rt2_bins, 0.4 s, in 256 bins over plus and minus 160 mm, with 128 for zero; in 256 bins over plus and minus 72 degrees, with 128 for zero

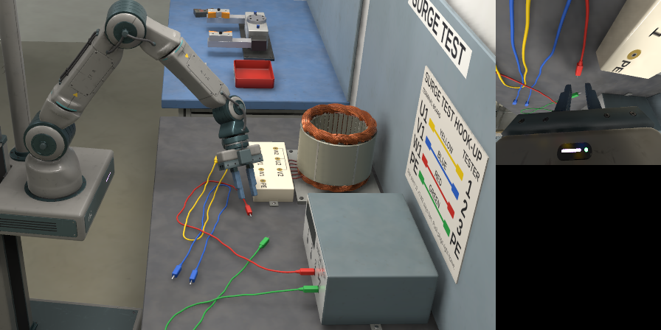R 591 -38 61, 30 -48 -83, 86 51 1, 26. Base. Camera 676 -1637 1115, -5 85 -52, 100 8 5

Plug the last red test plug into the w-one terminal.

0 131 130 103 133 131 110 195 128 128 128
